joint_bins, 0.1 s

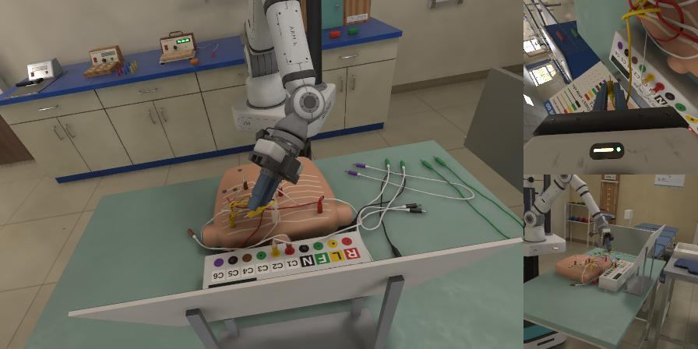R joints -36 34 108 -95 39 53, 649 252 974, 78 -21 -59, -51 34 -79, 11. Torso joints 499. Base. Camera 992 486 1374, -67 -41 -62, -42 90 -14

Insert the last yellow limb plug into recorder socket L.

125 126 132 116 124 158 0 128 128 128 128
